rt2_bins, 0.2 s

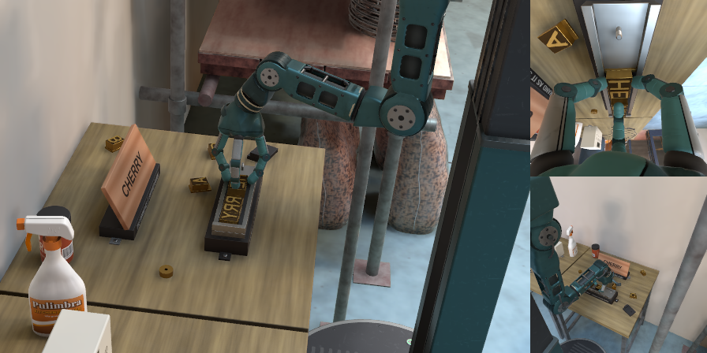R 376 -14 824, -2 33 -94, -86 48 18, 44, tips 0 -27 152, 26 15 153, -29 17 152. Camera 227 1406 1791, 5 -83 -56, -99 -11 6

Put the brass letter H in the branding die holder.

0 128 130 128 128 128 128 205 128 131 127 124 125 126 128 128 128
